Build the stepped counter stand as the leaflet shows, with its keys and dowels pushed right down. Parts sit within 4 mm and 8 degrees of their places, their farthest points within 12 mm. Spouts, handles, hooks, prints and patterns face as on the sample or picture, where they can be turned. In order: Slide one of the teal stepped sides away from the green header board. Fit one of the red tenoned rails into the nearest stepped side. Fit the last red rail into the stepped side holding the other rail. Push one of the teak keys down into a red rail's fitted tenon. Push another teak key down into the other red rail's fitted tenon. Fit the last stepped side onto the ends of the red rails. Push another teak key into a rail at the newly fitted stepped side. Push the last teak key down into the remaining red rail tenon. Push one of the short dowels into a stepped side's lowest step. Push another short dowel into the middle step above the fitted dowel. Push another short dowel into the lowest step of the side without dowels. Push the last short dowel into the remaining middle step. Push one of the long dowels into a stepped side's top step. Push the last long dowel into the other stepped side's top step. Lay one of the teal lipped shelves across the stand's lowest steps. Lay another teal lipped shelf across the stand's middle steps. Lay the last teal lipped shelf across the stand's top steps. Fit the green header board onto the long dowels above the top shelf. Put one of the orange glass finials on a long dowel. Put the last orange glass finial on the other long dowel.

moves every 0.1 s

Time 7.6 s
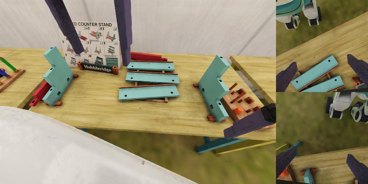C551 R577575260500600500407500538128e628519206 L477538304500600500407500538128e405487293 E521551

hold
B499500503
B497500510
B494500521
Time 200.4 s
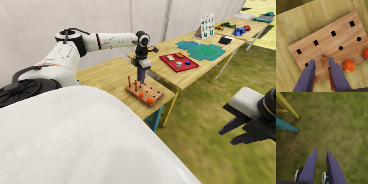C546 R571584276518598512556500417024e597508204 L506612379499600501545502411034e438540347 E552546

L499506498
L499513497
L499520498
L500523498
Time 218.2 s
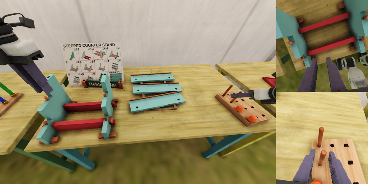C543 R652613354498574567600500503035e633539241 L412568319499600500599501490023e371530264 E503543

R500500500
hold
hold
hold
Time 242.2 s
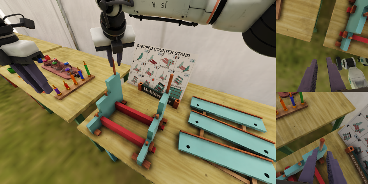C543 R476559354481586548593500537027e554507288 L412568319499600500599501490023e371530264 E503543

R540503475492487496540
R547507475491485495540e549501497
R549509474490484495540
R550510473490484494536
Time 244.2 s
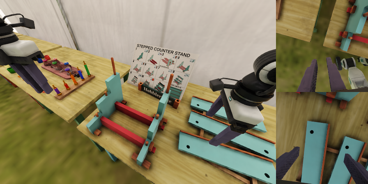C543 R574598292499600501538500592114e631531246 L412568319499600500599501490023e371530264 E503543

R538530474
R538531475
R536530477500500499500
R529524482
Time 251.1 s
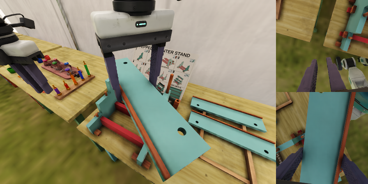C543 R497551298501600500411501455090e569502285 L412568319499600500599501490023e371530264 E503543

R473519499500482501500
R474523499500482500500
R474530499500482500500
R475536500500483500500
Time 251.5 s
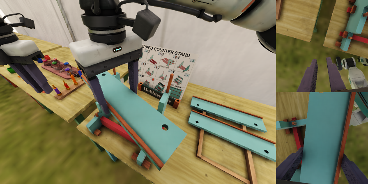C543 R486562298501600500427500432090e559508289 L412568319499600500599501490023e371530264 E503543

R478542500500484501500
R481547500501485501500
R485551500501488500500
R488552499500491500500
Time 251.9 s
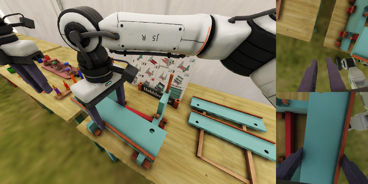C543 R477583298501600501444501417090e551520293 L412568319499600500599501490023e371530264 E503543

R492551500500494500500
R496549500500496500500
R498539500
R499526499
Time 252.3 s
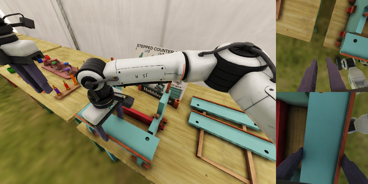C543 R475605298501600500450501413090e549531295 L412568319499600500599501490023e371530264 E503543

R500512499
hold
hold
R500499500
R500500501
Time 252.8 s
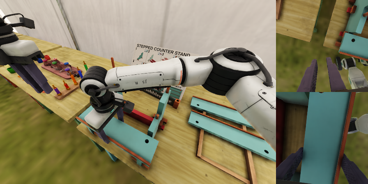C543 R475608298501600500450501413090e549533295 L412568319499600500599501490023e371530264 E503543

R502503503
R503507506
R502509505
R500510502
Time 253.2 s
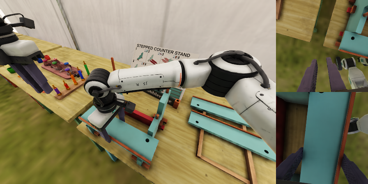C543 R475611300500600500450500413090e549535295 L412568319499600500599501490023e371530264 E503543

R500510500
R500511500
R500511500
R500510500
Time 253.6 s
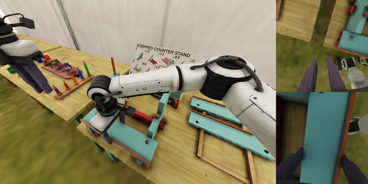C543 R475617300501600500450501414090e549537295 L412568319499600500599501490023e371530264 E503543

R501506500
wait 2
R501501500
R500500500500500500519
hold
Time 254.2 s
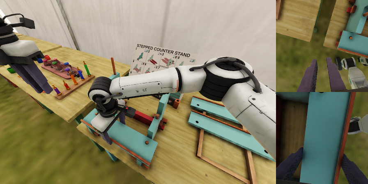C543 R475617300500600500450500414090e549538295 L412568319499600500599501490023e371530264 E503543

R500499500
hold
hold
hold
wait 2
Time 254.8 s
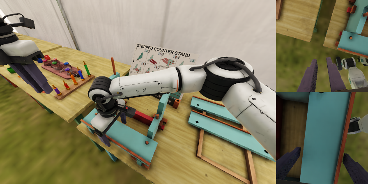C543 R475617300500600500450500414109e549538295 L412568319499600500599501490023e371530264 E503543

R500488500
R501475500
R502471499500504500500
R504473499500509500505
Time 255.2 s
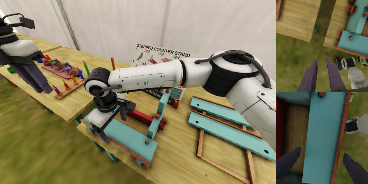C543 R476609300500600500448501415109e550533295 L412568319499600500599501490023e371530264 E503543

R508476499500514500500
R514480498500517500500
R517483496500519500500
R519485497500519500500
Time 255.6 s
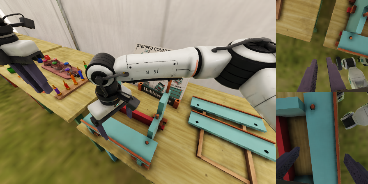C543 R481599299500600501429501430114e556528295 L412568319499600500599501490023e371530264 E503543

R520487497499518500500
R521488496499518500500
R522489496500519499500
R523489496500519499500
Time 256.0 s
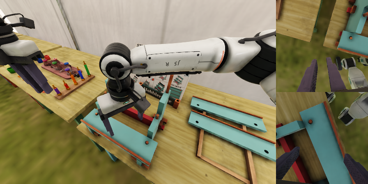C543 R490594297500600501412500453114e565524294 L412568319499600500599501490023e371530264 E503543

R524490496499518500500
R525491495499518500500
R525492495500519500500
R526492496500519500500
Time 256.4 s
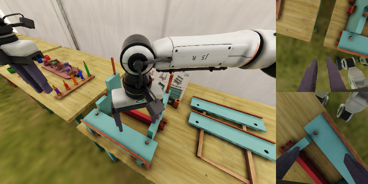C543 R501590295500600501402500480114e576521291 L412568319499600500599501490023e371530264 E503543

R526493496499518499500
R527495496499518499500
R527496496500518500500
R527496496500518500500
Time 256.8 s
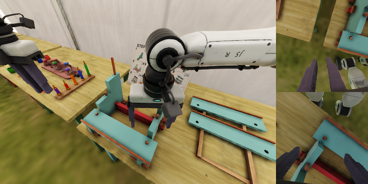C543 R513587293500600500400500508114e588519287 L412568319499600500599501490023e371530264 E503543

R527497496500519499500
R527498497500519499500
R526498498500518500500e524496485
R526499498499518500500
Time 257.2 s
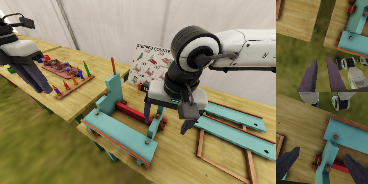C543 R524586291500600501407500536114e599518281 L412568319499600500599501490023e371530264 E503543

R526500498499518500500
R525501498500519500500
R524501499500519499500
R524501500500518499500
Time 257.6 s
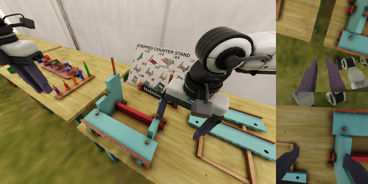C543 R535586290500600500421500561114e609519274 L412568319499600500599501490023e371530264 E503543

R523502500500518500500
R523503500500518500500
R522503501500519500500
R521504501500519499500e514501484
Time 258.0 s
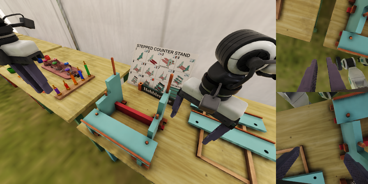C543 R546587290499600500441499581114e617521266 L412568319499600500599501490023e371530264 E503543

R521504501500518499500
R520504502500518500500
R519504502500518500500
R518504502500519500500
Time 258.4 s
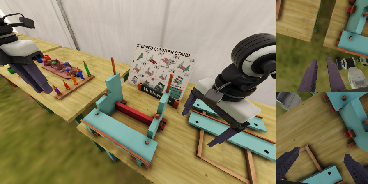C543 R554589291500600500466499594114e623523259 L412568319499600500599501490023e371530264 E503543

R518504503500519500500
R518505503500518500500
R517505502500518499500
R516505503500518499500
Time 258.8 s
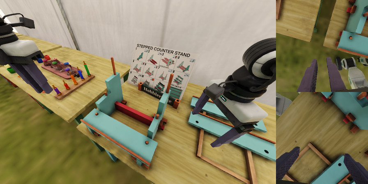C543 R562591292500600500494500600114e627526253 L412568319499600500599501490023e371530264 E503543

R515505504500519500500
R514504503500519500500e506501489
R514504503500518500500
R514505503500518500500
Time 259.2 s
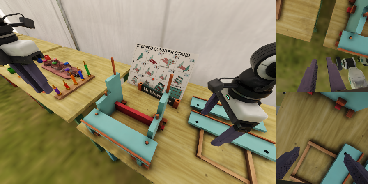C543 R569593293500600500523500597114e629527248 L412568319499600500599501490023e371530264 E503543

R514506503500518500500
R512505503500517500500
R507502502500511500500
hold
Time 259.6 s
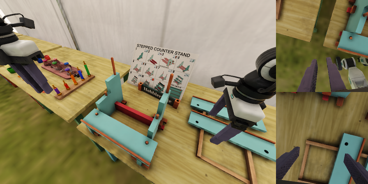C543 R573595294500600500545500589114e631529245 L412568319499600500599501490023e371530264 E503543

hold
hold
R500500500
R501500500500501500500
R505502502500508500500
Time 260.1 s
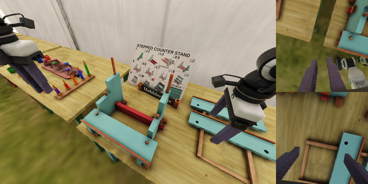C543 R574595294500600500547500588114e631529245 L412568319499600500599501490023e371530264 E503543

R510504503500515500500
R512505503500518500500
R512505503500519500500
R511505503500519500500
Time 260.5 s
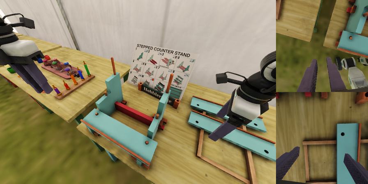C543 R579597296500600500569500572114e632531242 L412568319499600500599501490023e371530264 E503543

R511505503500518499500
R511505504500518499500
R511504504500519500500
R511504503500519500500e502499494
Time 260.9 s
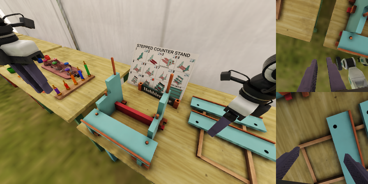C543 R584599297500600500587500549114e633532240 L412568319499600500599501490023e371530264 E503543

R511504503500518500500
R510504503501518500500
R509505503501518500500
R509504503500519500500
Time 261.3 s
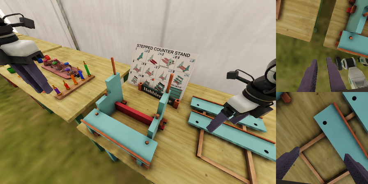C543 R588601298500600501597500523114e633533238 L412568319499600500599501490023e371530264 E503543

R509504503500519500500
R509504503500518500500
R509504503500518500500
R509504503500518500500
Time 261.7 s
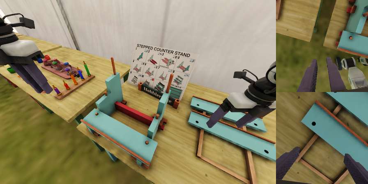C543 R592603300500600500600500495114e634534237 L412568319499600500599501490023e371530264 E503543

R509504503500518500500
R509504503500519499500
R509504503500519499500
R508504502500518500500
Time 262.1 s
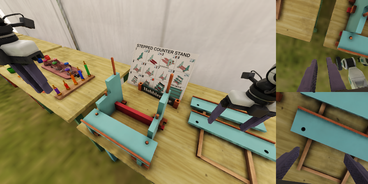C543 R596605301500600500594500466114e634535236 L412568319499600500599501490023e371530264 E503543

R508504502500518500500
R508504502500519500500
R508503502500519500500e500497498
R508503502500518500500
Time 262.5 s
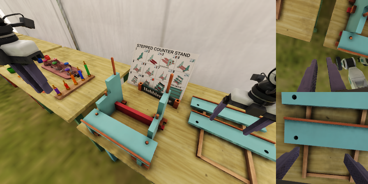C543 R600606302500600500581500441114e634535235 L412568319499600500599501490023e371530264 E503543

R507503503501518500500
R507504502500518500500
R508504502500518500500
R508504502500518500500
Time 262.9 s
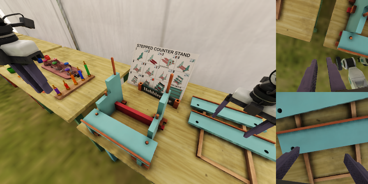C543 R603608302500600500561500421114e634535234 L412568319499600500599501490023e371530264 E503543

R507503502500519500500
R507503502500519500500
R507503502500518500500
R507504502500518500500
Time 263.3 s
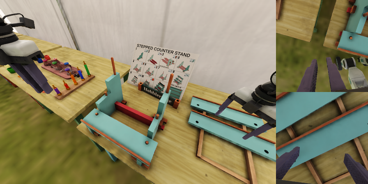C543 R606609303500600500536500407114e635536234 L412568319499600500599501490023e371530264 E503543

R507504501500518500500
R507503501500518499500
R507503502500519499500
R507503502500519500500
